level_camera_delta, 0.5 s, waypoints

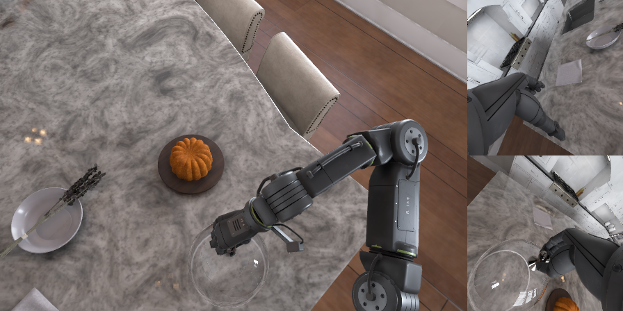R 38 723 170, 0 100 0, -95 0 -32, 13, tips 13 29 104, 18 55 105, 3 53 106, -10 49 102, -23 51 92. L -118 651 -114, 0 100 0, 100 0 0, 81, tips 13 10 103, 18 -89 104, 3 -90 105, -11 -90 102, -24 -88 86. Camera 1009, 5 88 47, 100 -6 0

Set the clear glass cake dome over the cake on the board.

R497489511500503500487t501517493i499489496m501493497r500501500l500500500 L501500500500500500500
